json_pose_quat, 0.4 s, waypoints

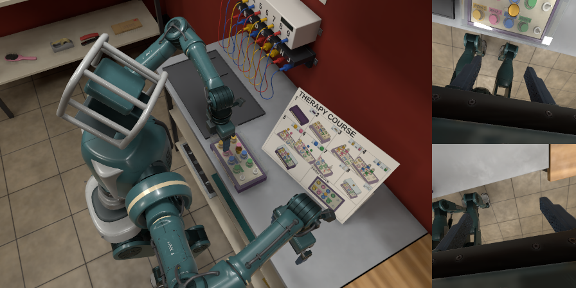R 321 -452 1048, 0 0 -100, 0 -100 0, 110. L 319 -54 1020, 0 0 -100, 2 -100 0, 70. Base. Camera 20 -622 1937, 25 50 -83, 89 -45 0
{"right": {"position": [0.321, -0.452, 1.048], "rotation": [0.000, -1.000, 0.000, 0.000], "gripper": 0.110}, "left": {"position": [0.319, -0.054, 1.020], "rotation": [0.002, -1.000, -0.010, 0.000], "gripper": 0.070}, "base": [0.000, 0.000, 0.000]}

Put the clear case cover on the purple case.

{"done": true}
